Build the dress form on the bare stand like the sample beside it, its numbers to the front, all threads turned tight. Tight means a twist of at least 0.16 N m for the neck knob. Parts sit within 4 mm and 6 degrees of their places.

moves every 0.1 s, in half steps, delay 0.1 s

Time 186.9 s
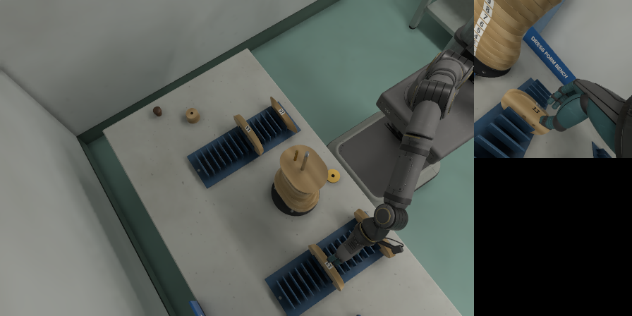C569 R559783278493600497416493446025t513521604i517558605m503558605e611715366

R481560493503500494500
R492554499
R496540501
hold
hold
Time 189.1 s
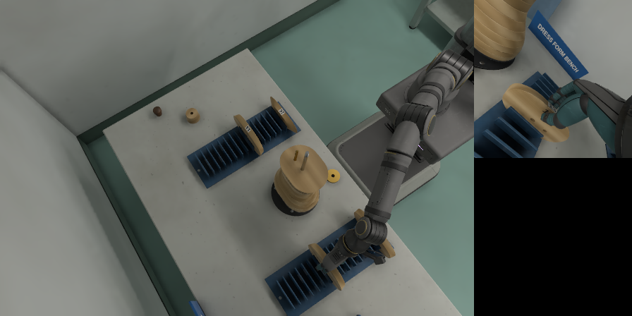C569 R554793275500600500416500446013t513526604i518551605m504552604e607730361

R500380502
R502372502
R503372505497500504500
R508390513492500513500
R515408524484500524500e527394554
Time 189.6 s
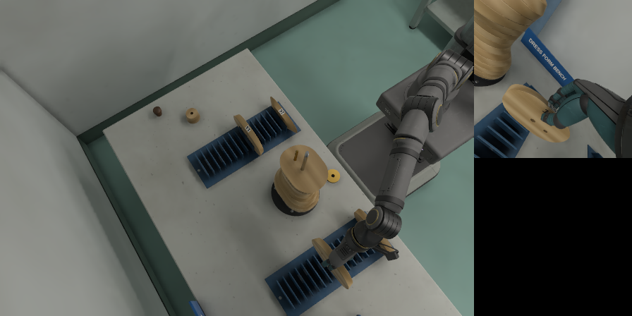C569 R554767275498600499416498446013t513526604i518551605m504552604e609723363

R519432537479500533500e541380566
R520446541477502535500
R522456542477500535500
R523458540479500535500
R523458540479500535500
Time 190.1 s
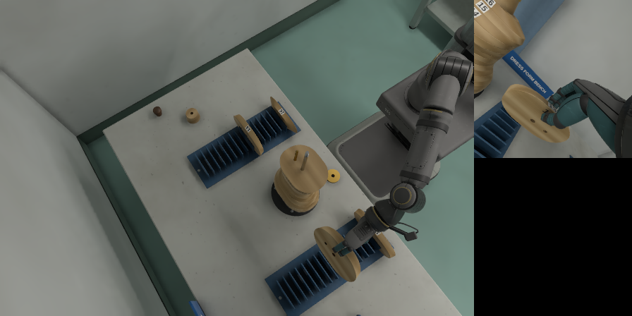C569 R558752282472594483420467449013t513526604i518551605m504552604e618700376

R523458540477500535500
R521458539477500535500
R518458541477500535500
R516458543477502537500
R514456544477500537500
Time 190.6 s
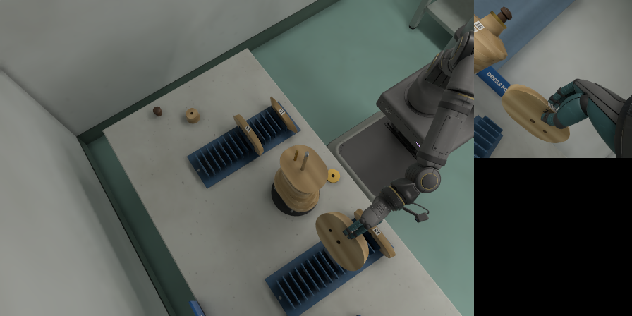C569 R562742291447578467434438458013t513526604i518551605m504552604e630689384

R509456548477500537500
R503456551477500537500
R498458556475500537500
R493456562477500537500
R488456571477500537500
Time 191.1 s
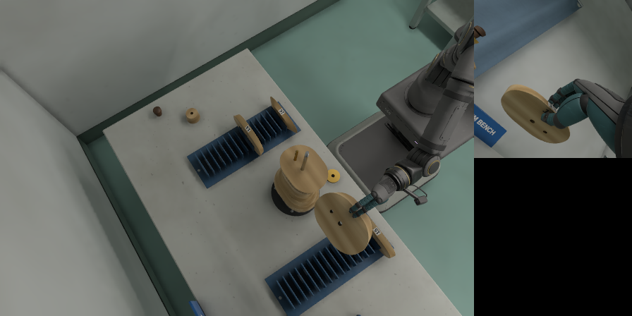C569 R563731302428552455456415472013t513526604i518551605m504552604e634686391

R481456578477500537500
R474456583477500537500
R470458587477500535500
R462464596479500533500
R455474607482500530500
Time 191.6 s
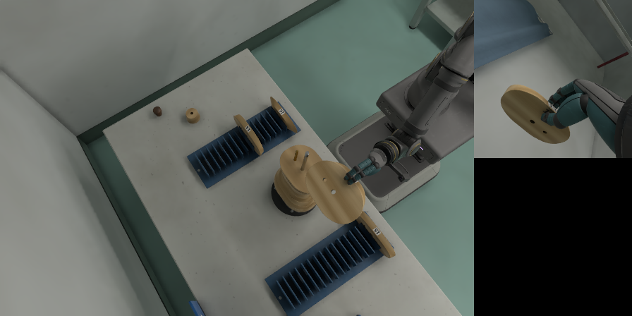C569 R558720320417521448483402489013t513526604i518551605m504552604e635684396

R448490612487500522500
R444504609490500515500
R453518588
R465526564
R481522534498502502500t503518494m500496499
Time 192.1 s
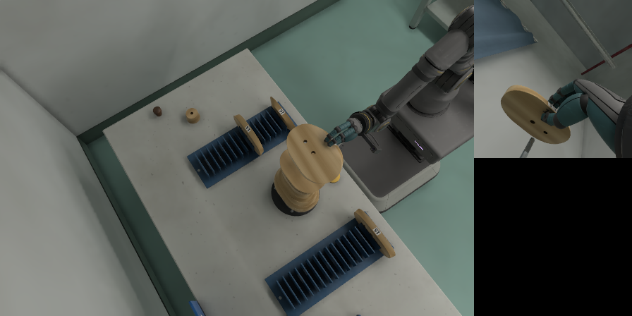C569 R547720343416505446496400497013t513526604i518551605m504552604e630685399

hold
hold
R498500500
hold
hold
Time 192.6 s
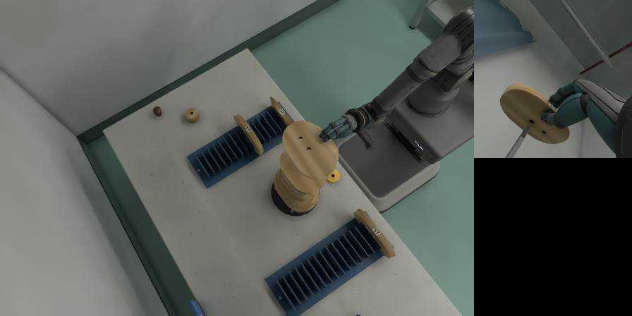C569 R545722346416504447497400498013t513526604i518552605m504553605e627686398

hold
R496508499495500503500
R494516499493500505500
R492516499496502501500
R496510501500502498500
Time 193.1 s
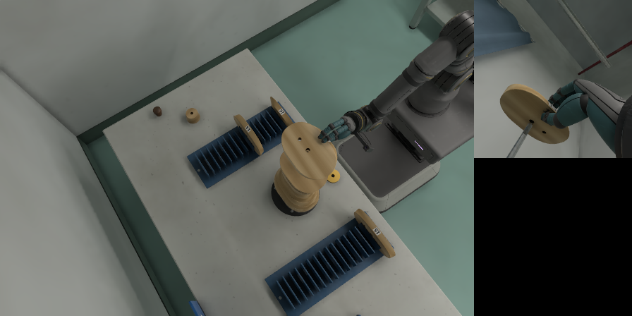C569 R545724346415501447499400500013t513527604i518552605m504553605e625687396

R500504502503500496500
R504504503
R503504505500500500500
R505508505497500504500
R502514502493500509500
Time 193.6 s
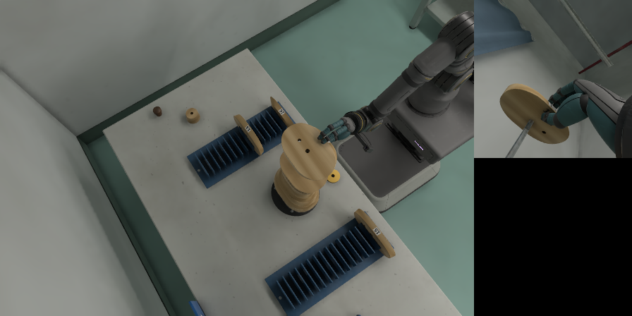C569 R545725346415503447497400499013t513527604i518552606m504553605e625687395

R500520500490500513500
R500516502492500511500
hold
R500500502
hold
